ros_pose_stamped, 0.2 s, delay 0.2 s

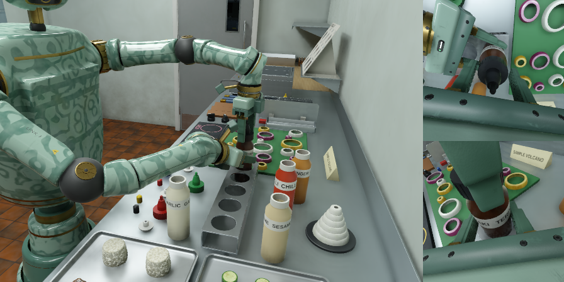R 601 153 967, 45 80 -40, 87 -50 -1, 52. L 600 152 1039, 0 0 -100, 26 97 0, 57. Base. Camera 716 -713 1387, -23 89 -39, 97 26 2
right_pose: {position: {x: 0.6007, y: 0.1535, z: 0.9669}, orientation: {x: -0.725, y: -0.419, z: -0.472, w: 0.277}}
right_gripper: {position: 0.0523}
left_pose: {position: {x: 0.6003, y: 0.1524, z: 1.0394}, orientation: {x: 0.129, y: 0.992, z: 0.000, w: 0.000}}
left_gripper: {position: 0.0571}
base: {forward: 0.0000, left: 0.0000, turn_left: 0.000}

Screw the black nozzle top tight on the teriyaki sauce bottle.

right_pose: {position: {x: 0.6011, y: 0.1536, z: 0.9663}, orientation: {x: -0.726, y: -0.419, z: -0.471, w: 0.276}}
right_gripper: {position: 0.0470}
left_pose: {position: {x: 0.5995, y: 0.1522, z: 1.0392}, orientation: {x: -0.298, y: 0.955, z: -0.001, w: 0.000}}
base: {forward: 0.0002, left: -0.0002, turn_left: 0.000}
